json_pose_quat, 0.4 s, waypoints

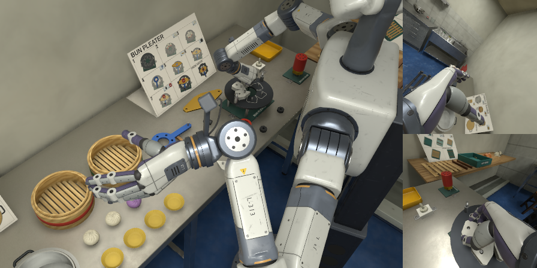R 393 -526 101, 8 -49 -87, -99 -15 0, 24, tips 14 20 124, 14 72 125, 7 45 63, -10 43 56, -22 42 51. L 438 474 667, 98 -4 -22, -3 -100 4, 96, tips 15 12 123, 21 -106 124, 4 -106 125, -13 -107 122, -28 -104 102. Base. Camera 158 839 1220, 20 -64 -74, -94 -35 4
{"right": {"position": [0.393, -0.526, 0.101], "rotation": [0.168, 0.734, -0.629, 0.196], "gripper": 0.024, "thumb": [0.014, 0.020, 0.124], "index": [0.014, 0.072, 0.125], "middle": [0.007, 0.045, 0.063], "ring": [-0.010, 0.043, 0.056], "little": [-0.022, 0.042, 0.051]}, "left": {"position": [0.438, 0.474, 0.667], "rotation": [0.025, 0.781, 0.002, 0.624], "gripper": 0.096, "thumb": [0.015, 0.012, 0.123], "index": [0.021, -0.106, 0.124], "middle": [0.004, -0.106, 0.125], "ring": [-0.013, -0.107, 0.122], "little": [-0.028, -0.104, 0.102]}, "base": [0.000, 0.000, 0.000]}

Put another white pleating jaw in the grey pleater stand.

{"right": {"position": [0.393, -0.526, 0.093], "rotation": [0.167, 0.737, -0.626, 0.196], "gripper": 0.009, "thumb": [0.017, 0.049, 0.115], "index": [0.019, 0.043, 0.116], "ring": [-0.011, 0.043, 0.056], "little": [-0.021, 0.040, 0.052]}, "base": [0.000, 0.000, 0.001]}
